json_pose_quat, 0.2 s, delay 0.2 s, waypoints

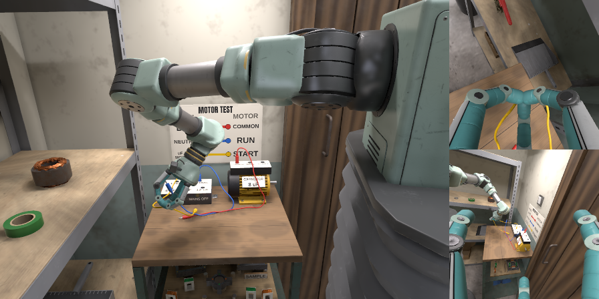R 449 -156 519, 3 100 -9, 95 -6 -29, 142, tips 0 -82 147, 71 41 147, -71 41 147. L 215 599 133, -47 45 -76, -24 76 60, 0, tips 0 4 135, 7 -4 135, -7 -4 135. Base. Camera -415 251 558, 91 24 -35, 25 -97 -2
{"right": {"position": [0.449, -0.156, 0.519], "rotation": [0.535, -0.601, -0.430, -0.409], "gripper": 0.142, "thumb": [0.000, -0.082, 0.147], "index": [0.071, 0.041, 0.147], "middle": [-0.071, 0.041, 0.147]}, "left": {"position": [0.215, 0.599, 0.133], "rotation": [0.199, 0.192, -0.918, -0.285], "gripper": 0.000, "thumb": [0.000, 0.004, 0.135], "index": [0.007, -0.004, 0.135], "middle": [-0.007, -0.004, 0.135]}, "base": [0.000, 0.000, 0.000]}

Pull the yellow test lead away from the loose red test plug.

{"right": {"position": [0.449, -0.157, 0.519]}, "left": {"position": [0.205, 0.596, 0.053], "rotation": [0.135, 0.164, -0.940, -0.266], "gripper": 0.008, "thumb": [0.000, -0.010, 0.123], "index": [-0.011, 0.006, 0.119], "middle": [0.011, 0.006, 0.119]}, "base": [0.000, 0.001, -0.001]}
